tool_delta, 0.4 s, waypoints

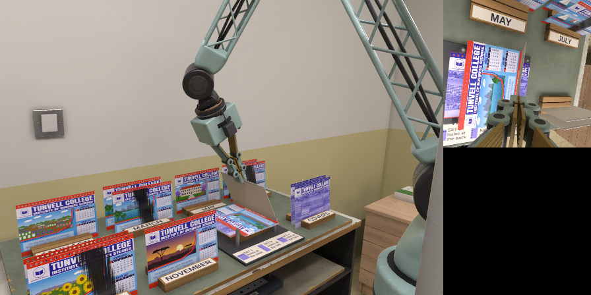R 62 291 994, 37 88 30, 68 -47 55, 0. Camera 498, 0 20 98, 100 -2 0

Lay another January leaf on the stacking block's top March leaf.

R500498502501500500500
